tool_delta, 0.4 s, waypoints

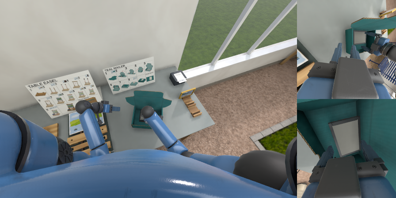R -1 818 326, 2 96 28, 8 -28 96, 90. L -222 708 334, 53 79 32, 85 -45 -28, 30. Base. Camera 887, 0 86 50, 100 0 0

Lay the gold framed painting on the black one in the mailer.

R427510442516500500451 L500501500 B500500500
